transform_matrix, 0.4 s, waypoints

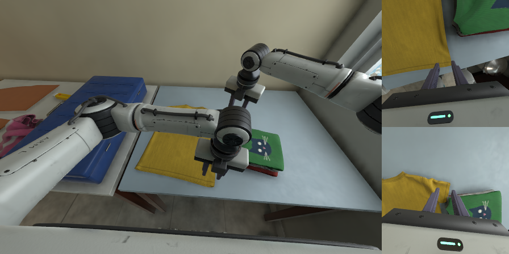R 591 -179 901, 14 -6 -99, -54 -84 -3, 39. L 313 -60 869, 1 3 -100, -20 -98 -4, 39. Base. Head 3 50. Camera 147 4 1312, 64 3 -77, 5 -100 0
right matrix: 0.828 -0.543 0.140 0.591 -0.541 -0.839 -0.058 -0.179 0.149 -0.027 -0.988 0.901; gripper: 0.039
left matrix: 0.979 -0.204 0.014 0.313 -0.204 -0.978 0.033 -0.060 0.007 -0.036 -0.999 0.869; gripper: 0.039
base: 0.000 0.000 0.000
head: 0.053 0.871

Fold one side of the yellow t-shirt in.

right matrix: 0.796 -0.591 0.134 0.598 -0.588 -0.806 -0.060 -0.181 0.143 -0.031 -0.989 0.901
left matrix: 0.987 -0.159 0.006 0.310 -0.159 -0.987 0.035 -0.069 0.001 -0.036 -0.999 0.868
head: 0.053 0.869
